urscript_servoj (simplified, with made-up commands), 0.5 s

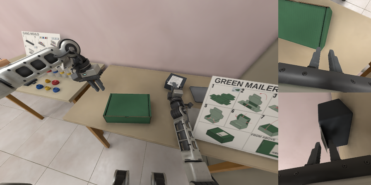R joints 4 -4 -4 91 -60 -10 146, 588 -198 75, 100 -8 0, 0 0 -100, 22. L joints 69 53 -63 97 -90 91 42, 462 226 149, 0 -26 -97, 0 97 -26, 22. Torso joints 406. Base. Head 3 46. Camera 121 4 481, 70 4 -72, 5 -100 0
right: servoj([0.0774, -0.0711, -0.0634, 1.5896, -1.0538, -0.1747, 2.5502])
right: rq_move(204)
left: servoj([1.2072, 0.9244, -1.1078, 1.7007, -1.5700, 1.5907, 0.7262])
left: rq_move(204)
set_torso([0.406])
set_base([0.000, 0.000, 0.0000])
set_head([0.0510, 0.7986])

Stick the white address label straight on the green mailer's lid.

right: rq_move(255)
